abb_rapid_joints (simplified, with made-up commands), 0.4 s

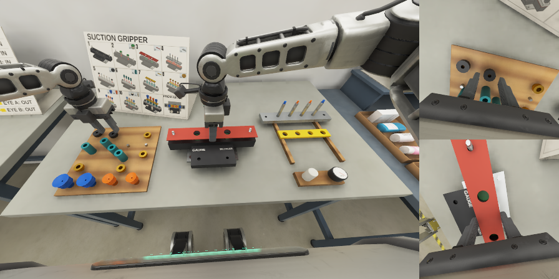R joints 100 19 -106 98 98 -76 -12, 413 -28 87, -1 1 -100, 100 0 -1, 49. L joints 97 57 -111 87 94 -74 28, 481 350 42, 1 0 -100, 0 -100 0, 41. Torso joints 388. Base. Head -3 52. Camera 115 -4 425, 61 -3 -79, -5 -100 0
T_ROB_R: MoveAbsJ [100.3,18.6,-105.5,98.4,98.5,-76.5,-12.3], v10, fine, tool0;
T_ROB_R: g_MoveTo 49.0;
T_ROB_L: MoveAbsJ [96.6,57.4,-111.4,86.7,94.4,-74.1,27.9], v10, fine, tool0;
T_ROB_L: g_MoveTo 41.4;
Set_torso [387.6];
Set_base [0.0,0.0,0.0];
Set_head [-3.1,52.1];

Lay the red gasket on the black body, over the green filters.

T_ROB_R: MoveAbsJ [98.4,18.3,-106.5,98.1,96.5,-75.0,-12.0], v50, fine, tool0;
T_ROB_R: g_MoveTo 39.2;
T_ROB_L: MoveAbsJ [96.5,57.4,-111.4,86.7,94.5,-74.1,27.9], v10, fine, tool0;
Set_base [-0.1,0.0,0.0];
Set_head [-3.0,52.0];
